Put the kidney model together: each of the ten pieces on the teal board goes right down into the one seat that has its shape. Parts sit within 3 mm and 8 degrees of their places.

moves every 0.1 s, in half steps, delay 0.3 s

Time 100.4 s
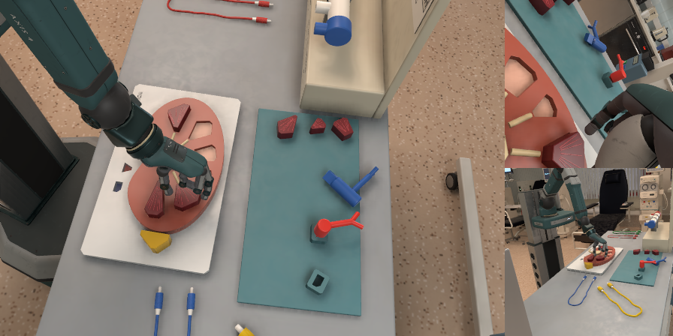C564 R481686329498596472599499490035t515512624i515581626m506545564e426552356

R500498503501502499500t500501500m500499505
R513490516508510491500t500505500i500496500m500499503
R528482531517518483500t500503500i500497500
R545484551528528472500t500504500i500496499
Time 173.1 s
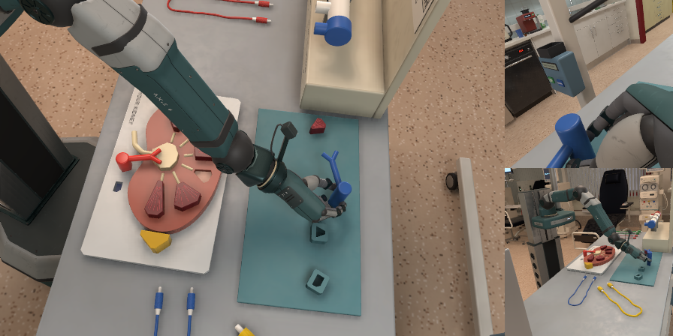C564 R553690330576556534537506407012t516528624i515565625m506544566e447594357

R506498500486486528500t498508498m500500499
R506496500485484533500t498509498i501492498m500501498
R504498499486484531500t498507498i501493498
R504500499487486524500t498508498i501492498m500501498
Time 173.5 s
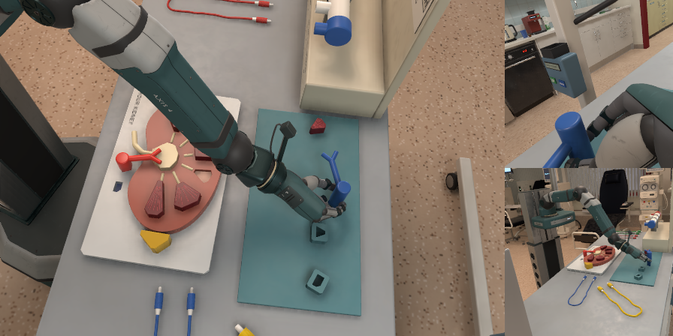C564 R553690330573559534540502408012t517527624i516565625m506544566e447594357

R503500500493492513500t498507498i500493498m500500499
R500500500497496506500t499508498m500500499
R500494500t499509498i501491498
R500488500499500499500t499510498i502490498
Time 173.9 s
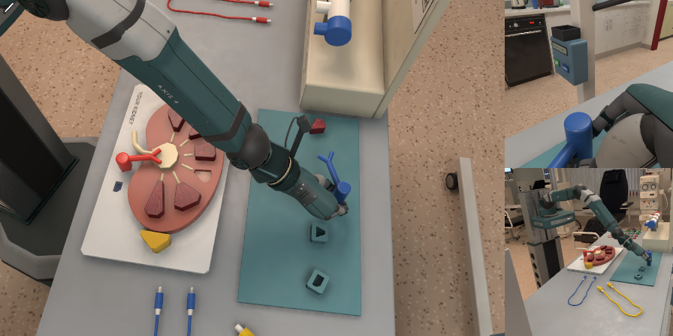C564 R554690330556576534549502413012t516528624i516565625m506545564e447592357

R501488499491496492500t500508498i502491498
R503492497483492486500t501505499i501495499
R504496496473488479500t501504499i500496499m500500501
R506498497467486473500m500499502
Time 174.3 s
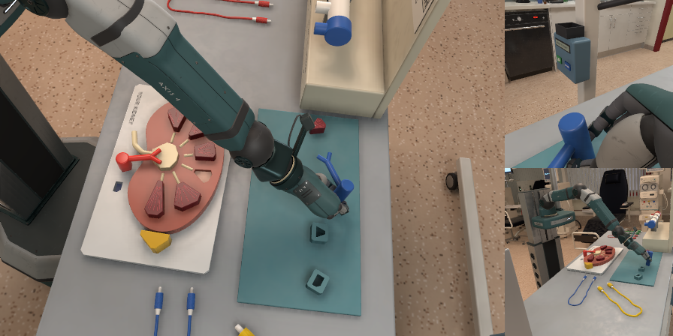C564 R554689330554578533551501414012t514528624i516565625m507545563e447590357

R506498497463486472500t500505499i500495499m500499503
R506498497463488472500t501506499i501494499m500500502
R506498497463490475500t501507498i501493498m500501500
R506498497466492475500t501509498i501492498m500501498
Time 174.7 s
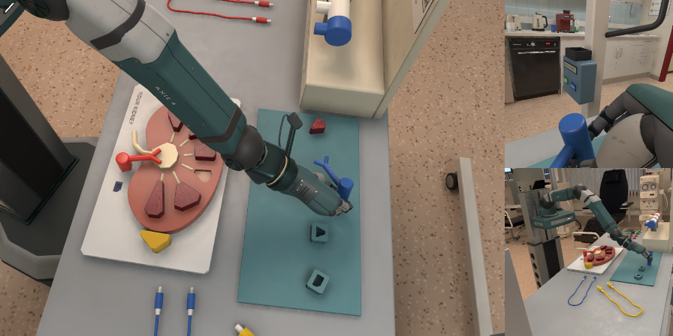C564 R555688329561575525556480420012t515528624i515566626m507545564e447592357

R504498499472496480500i501491498
R503500497479496485500t501511497i501490497m500500498
R501498499487498490500
hold
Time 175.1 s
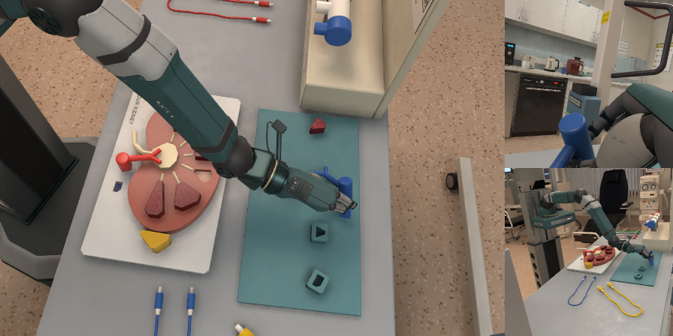C564 R556687328573567511556450433012t515528624i515565625m507545565e448599357

Rt501510498
hold
R501500496501500499500
R503504475501504496500
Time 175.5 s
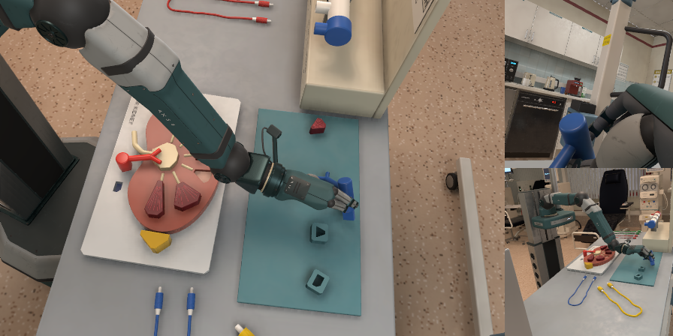C564 R557687327578563505552440440011t515528624i515565625m507545563e448604357

R501508453501506493500
R501512448503508492500
R501510456501506493500
R500512475500504494500
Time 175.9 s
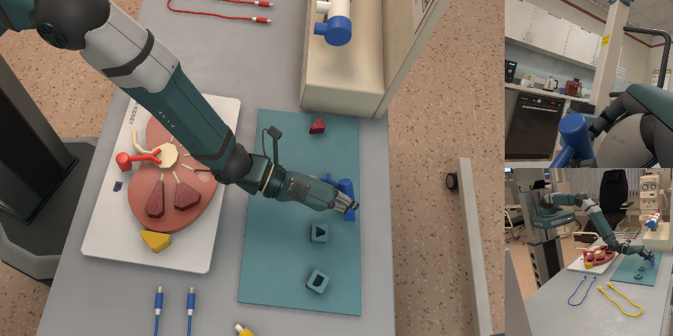C564 R557687326579561505551439439012t515528624i515565625m507545563e448605356

R497512489
hold
hold
R500500500
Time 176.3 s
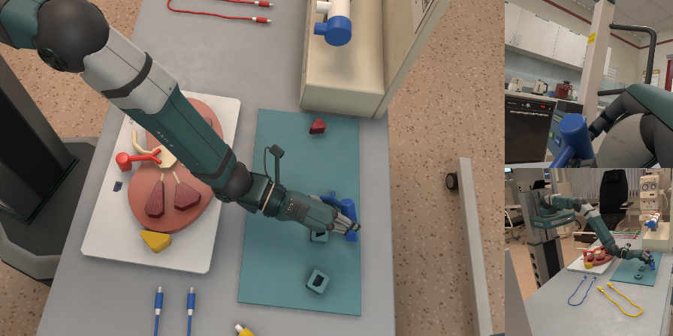C564 R558689317582558502545438436012t515528624i515565625m507545563e447612353

hold
R500500500499500501500
R501498501494500506500
R503496500492498511500
R501496501493498510500
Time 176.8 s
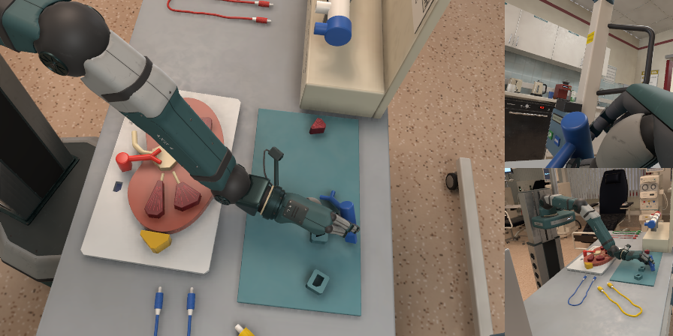C564 R558690317582558502545438436011t516528624i515565625m507545563e446613353

R500500500
hold
R500502500
R500502500
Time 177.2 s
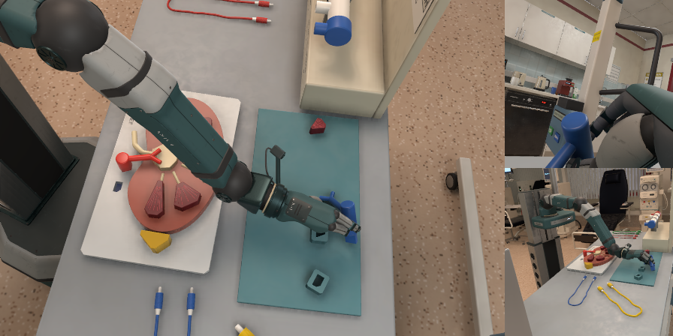C564 R558690317578562500549438439011t516528624i515565625m507545563e447611353

hold
hold
hold
Rt500505499i501495499
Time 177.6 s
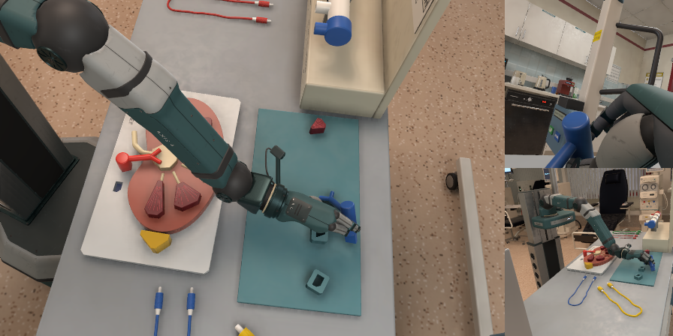C564 R558690317578562500549438439012t516528624i515565625m507545563e447611353

Rt500499500i500499500
Rt500498500i500502500
Rt500496500i500504500
Rt500490500i500510500m500500502
Rt499491500m500499506
hold
Rm500500506
Rm500500506
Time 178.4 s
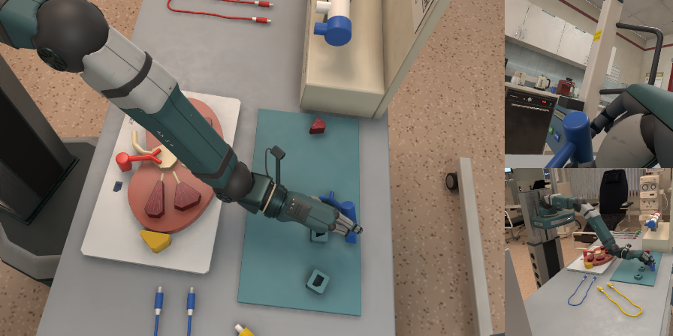C564 R558690317578562500549438439022t516521625i515573625m507545564e447611353

hold
R494494500
R483486500
R475480500500502500500
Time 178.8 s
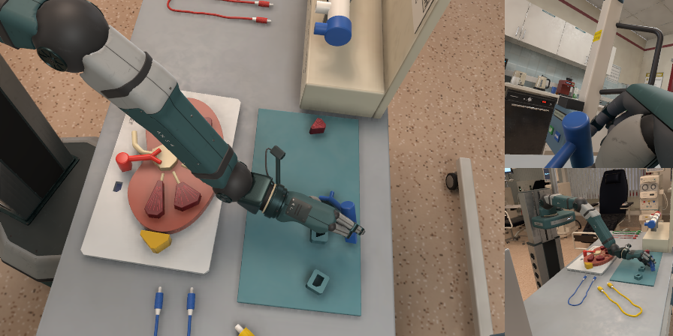C564 R558690317578562500549438439028t515517624i515576625m507544573e447611353

R472480500
R480484500
hold
hold
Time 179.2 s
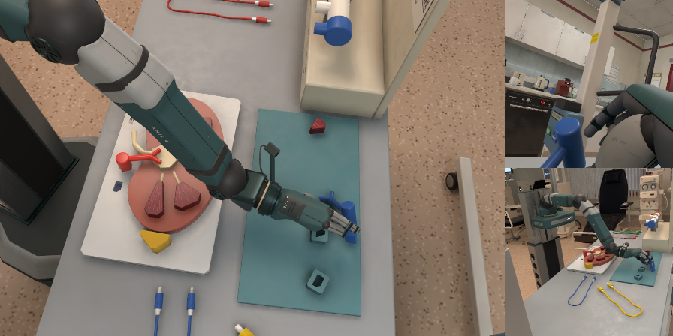C564 R554688317578562499549437439028t515517624i515576625m507544574e447607352

hold
R503492503489496514500t500504500i500496500
R506486506477492528500t500508499i501492499m500500498
R510478510468488541500t500501500i500499500m500500501
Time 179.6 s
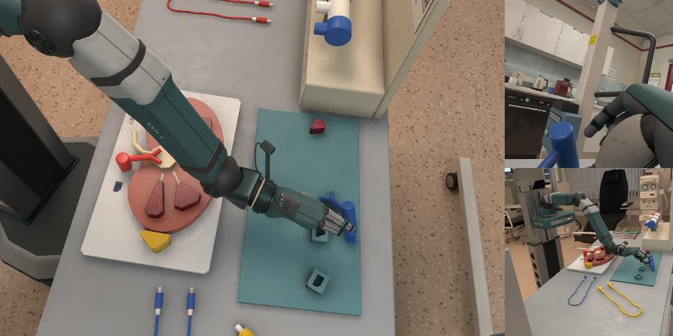C564 R552686317578562499549438439028t515517624i515576625m507544574e446603352

R511478511462482550500
R513474513459478552500
R511476511461474554500
R511476511461470554500
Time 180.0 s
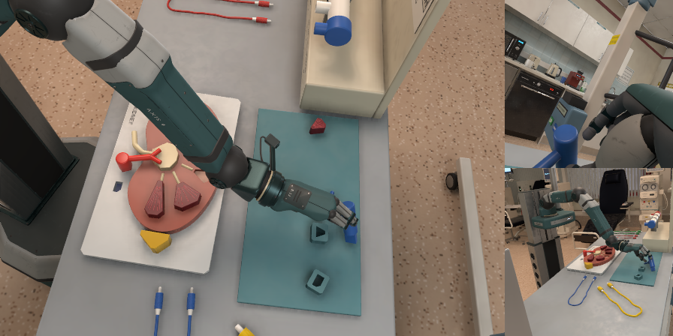C564 R553684318564576491565440453022t515521624i515572625m507544574e446596353

R513478513462468552500
R511478514463464551500
R510480513466462548500
R509480511469460545500
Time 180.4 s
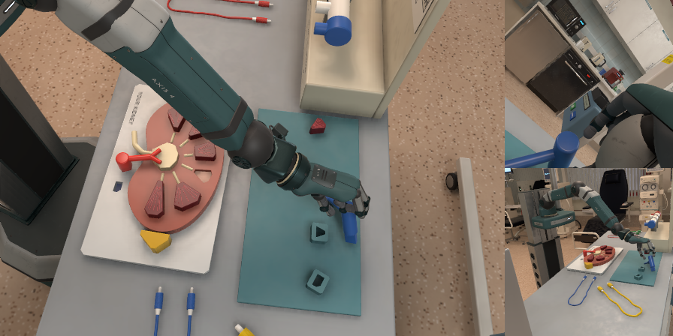C564 R555680319535590475590461484025t515519624i515574625m507544575e445587356

R509484511472460543500
R507486510477466534500
R504490507485474527500
R503492503492484514500
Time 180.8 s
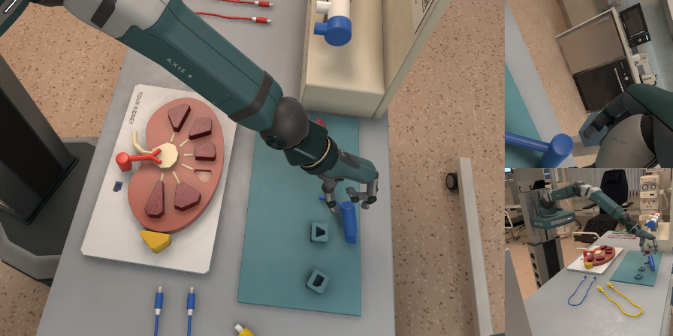C564 R556676321513590459598493516025t515519624i515574625m507544575e446587358

R501498501497494506500
hold
hold
R501518499499500499500
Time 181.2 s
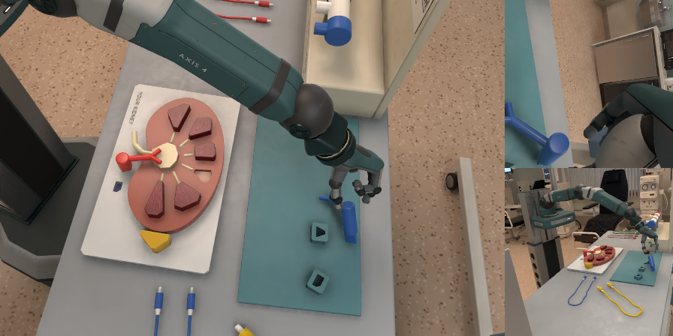C564 R557674322507587452594510532025t515519624i515574625m507544575e448593359

R501536499
R500542497
R501532499499500499500
R500528500
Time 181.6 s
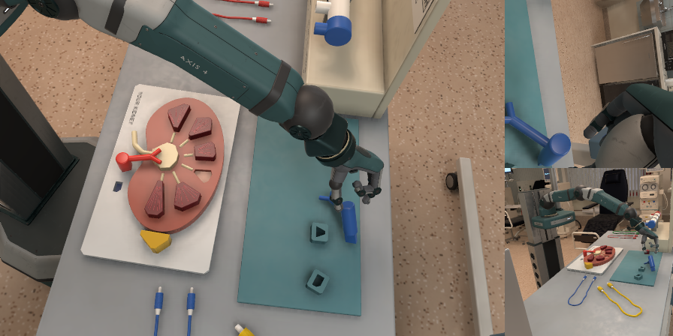C564 R557676322507587452594510532025t515519624i515574625m507544575e448594359

R499524501
R500516500
R500506500
R500500500500500500500
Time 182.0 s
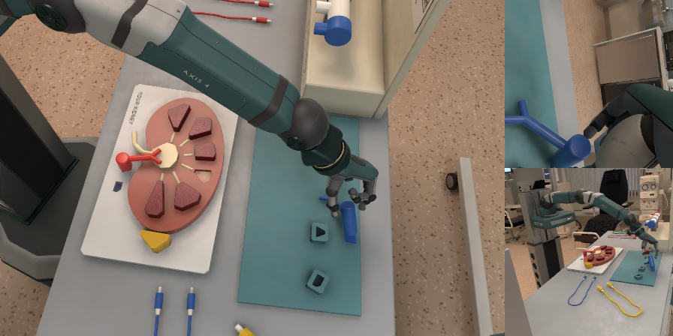C564 R557683322507587451594510532025t515519624i515574625m507544575e449600359

hold
hold
Rt500505500i500495500
hold
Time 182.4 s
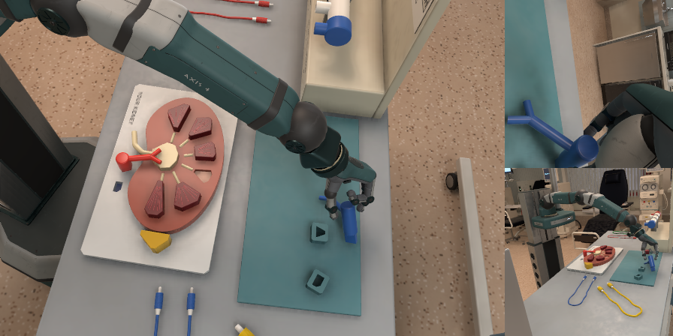C564 R557684322507587451594510532025t515519624i515574625m507544575e449601359

Rt500505500i500494500
Rt500505500i500494500
Rt500504500i500494500
Rt500504500i500494500
Rt500501500i500498500
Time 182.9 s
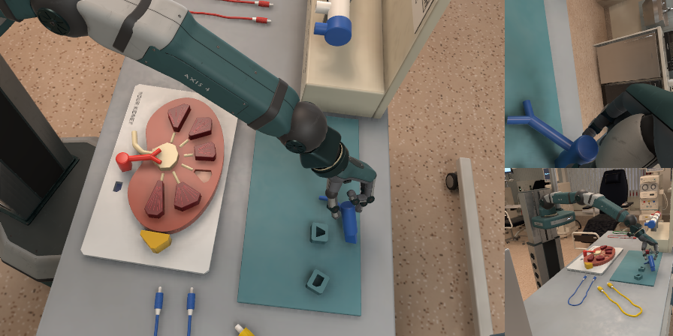C564 R557684322507587451594510532018t515523624i515570626m507544575e449601359

Rt500505499i501495499m500500499
Rt501509497i502491497m500500497
Rt501511497i502489497
R500494500i501490497m500500497
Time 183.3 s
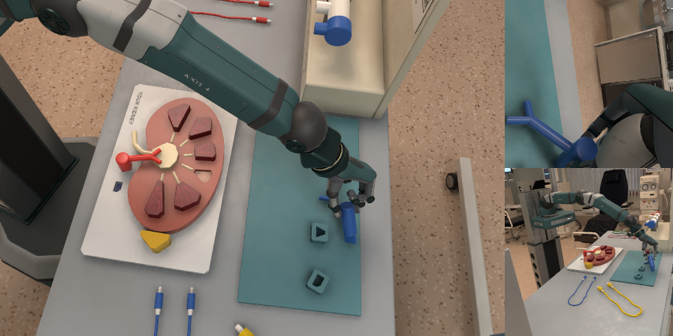C564 R557684322507587451594510532014t515526625i515565626m507544575e449601359

R497466500t500511498i501489497m500500497
R489436500503502500500m500500497
R463420503507510499500m500500497
R436424507511516500500
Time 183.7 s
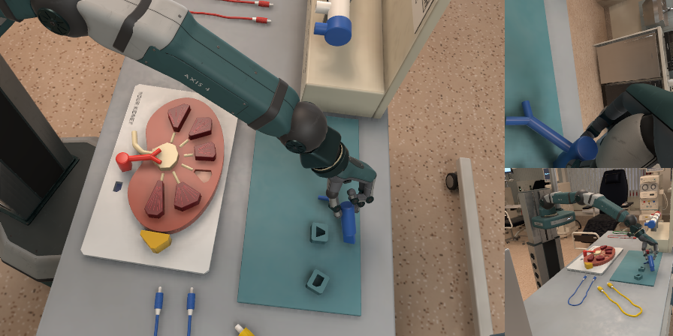C564 R557684322507587451594510532012t515527624i516564626m507544572e449601359

R411448510517522500500t501511497m500500497
R395476512520528500500
R387494512523530500500m500500497
R387498512521532501500
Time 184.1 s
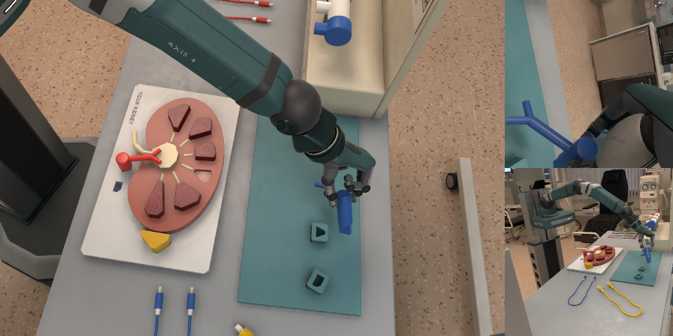C564 R550670323505589455596508527012t515527624i515564626m507544568e445581360

R385500510521532501500m500500497
R385500510521532501500
R385500510520532500500
R385500510520534500500
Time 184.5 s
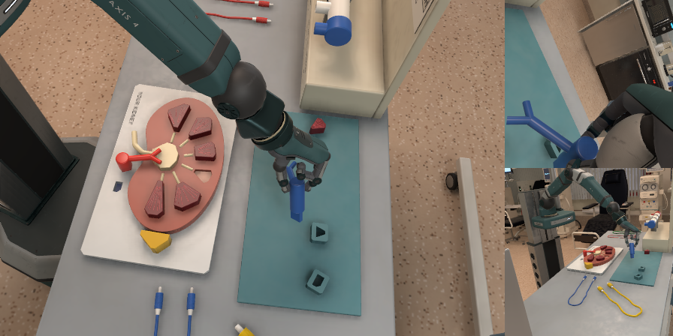C564 R528667326499595467600504508011t515527624i515564626m507544565e435561360

R385500510520536500500
R384500509520536500500
R384500509520536500500
R384502509520538500500
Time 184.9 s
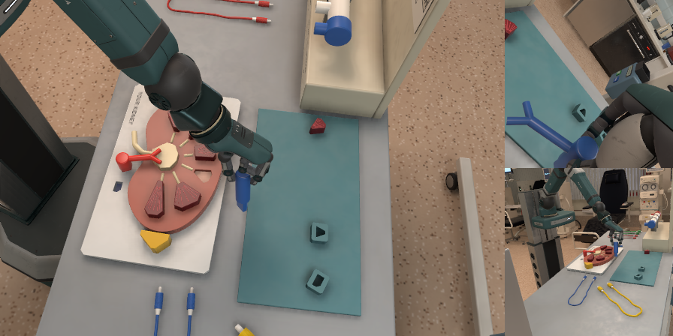C564 R504667329494598482599503486011t515528624i515564626m507544563e424548361

R384502509518538499500
R384502509518540499500
R384500509518542499500
R384502509517542497500
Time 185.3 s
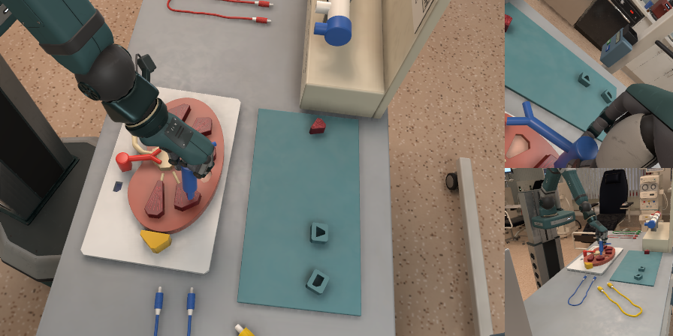C564 R481667332493600498592506462011t515528624i515564626m507544563e413539362

R394514507516540499500
R410528506513534499500
R445544502508522500500
R477550500
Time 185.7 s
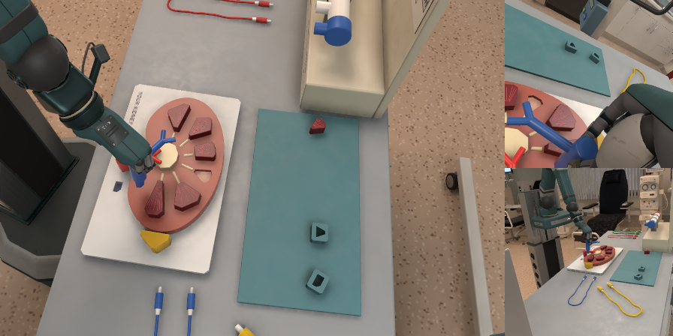C564 R457667334497599512578510438011t515528624i515564626m507544563e402532363

R494536497
hold
hold
hold
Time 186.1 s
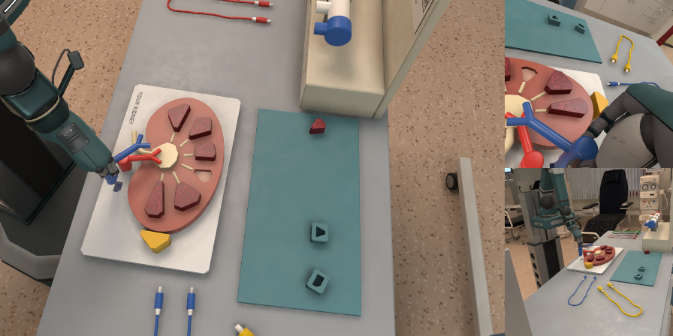C564 R445675336501598519567514427011t515528624i515564626m507544563e404535358

hold
hold
R500500500
R501500499
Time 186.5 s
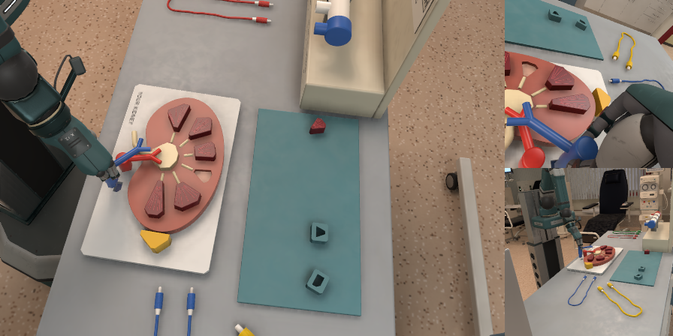C564 R445676336500598519567514427011t515528624i515564626m507544563e405536357

hold
hold
hold
R503510503497498497500
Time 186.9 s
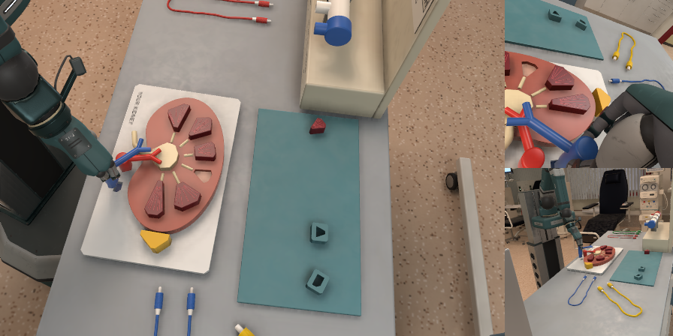C564 R445677335500598519567514427011t515528624i515564626m507544563e405536357

R506518503496498496500
R504518501
R501512501499500499500
R499510501
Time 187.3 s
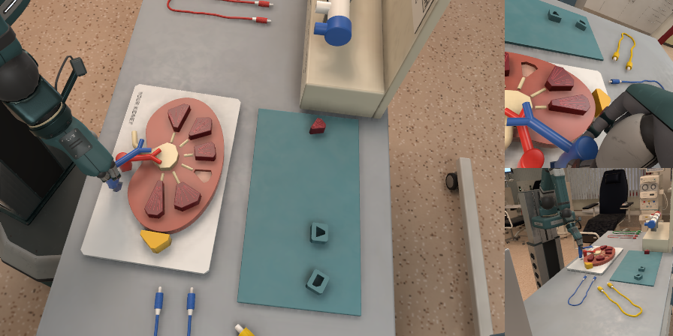C564 R445677335501598518567513427011t515528624i515564626m507544563e406537356

R500510500
hold
R500502500
hold
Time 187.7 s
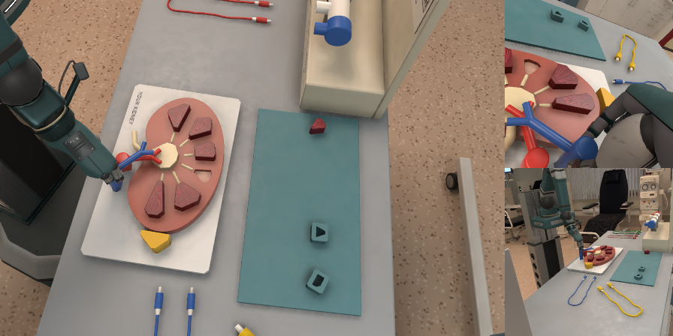C564 R446680336502599517568511427011t515528624i515564626m507544563e409539354

hold
hold
hold
R499504499499500499500
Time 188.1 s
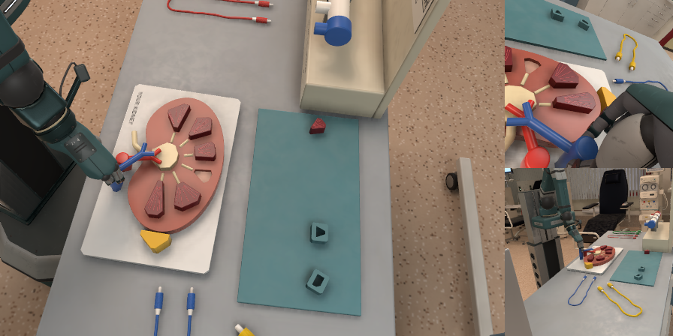C564 R446681336502599517568511427011t515528624i515564626m507544563e410540354

R499508499499502499500
R500508497500502497500
R500506497
R499504499t502510498m500501500
hold
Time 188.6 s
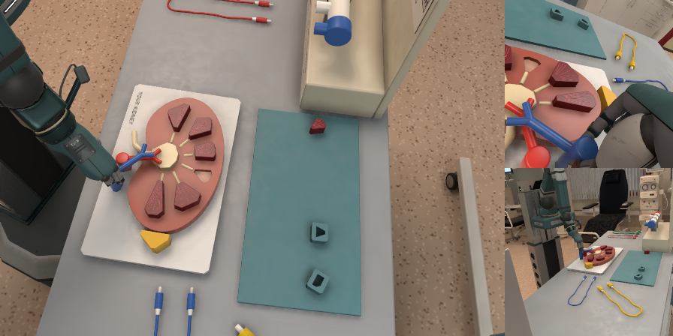C564 R446682335503599517567510427011t515528624i515564626m507544563e411541353

hold
R501502499t501505499i501494499
Rt499500500i500501500m500499500
R500500500t500498500i500502500
R500496500500500500500t500496500i500504500
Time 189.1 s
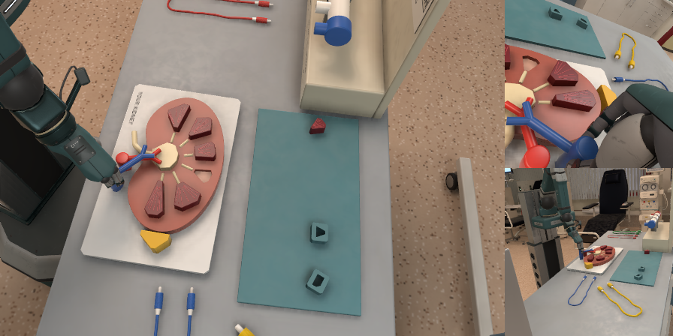C564 R446683335504599517567510426012t515527624i515564626m507545562e411541353

R500484500501500501500t500492500i500509500m500500503
R500474500503500503500t500494500m500499506
R500468500503500503500i500504500
R500470500503500503500t500499500m499500506
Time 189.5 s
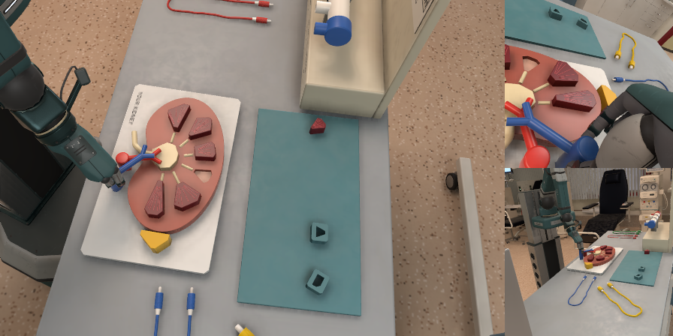C564 R446683335504599516567510426015t515525624i515567626m507544563e411541353

R499480499m499500506
hold
hold
hold
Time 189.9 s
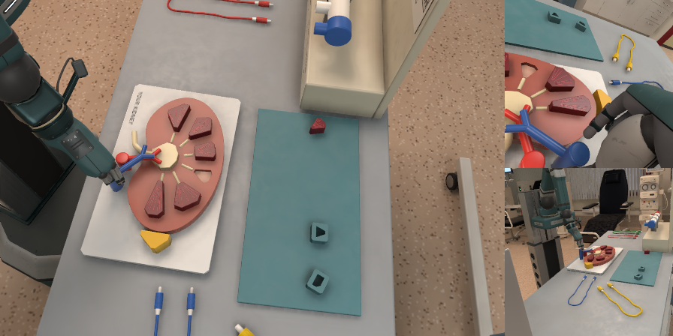C564 R446677335502598518567512426024t515520624i515574626m507543569e406537356

R527502510500492500500t500503500i500495499
R555504518499486499500t501507499i501491498m500501499
R579506528499482499500t500502500i500496500m500501501
R593506534500480497500i500502500
